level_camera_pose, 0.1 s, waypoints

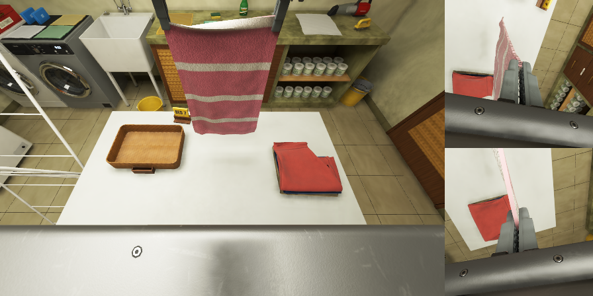R 135 181 480, -1 99 17, -1 -17 99, 3. L -141 176 478, 0 98 17, 0 -17 98, 4. Base. Head 0 58. Camera 789, 0 85 53, 100 0 0
R534545370499599517499483599003 L465544369500598517500483598004 B500500500 E500500

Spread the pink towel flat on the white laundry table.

R534545370499599517499483599000 L465544369500599517499483599000 E501500
